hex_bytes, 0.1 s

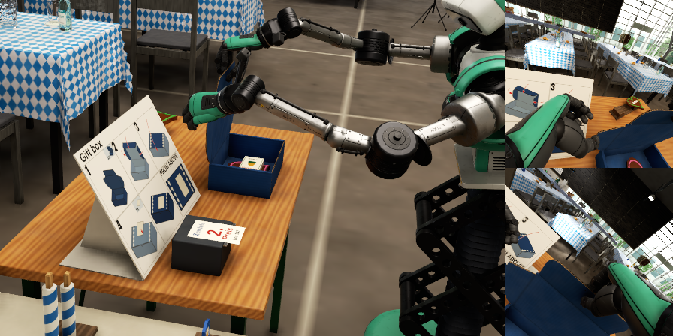R -34 520 1785, -31 95 5, -95 -31 4, 0, tips 15 37 125, 21 52 126, 4 50 124, -13 48 122, -28 49 109. L -70 563 1580, 5 64 76, 100 -1 -5, 31, tips 15 -24 124, 21 -71 126, 4 -70 125, -12 -71 122, -27 -73 109. Base. Camera 811, 3 40 91, 100 -8 0

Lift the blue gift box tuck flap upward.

8127C97F16DB7E2809FF08027ED8088008008008008008007FE7F27F7800800800800800800800800800AB5800800800800800800800800800800800800800800800800800800
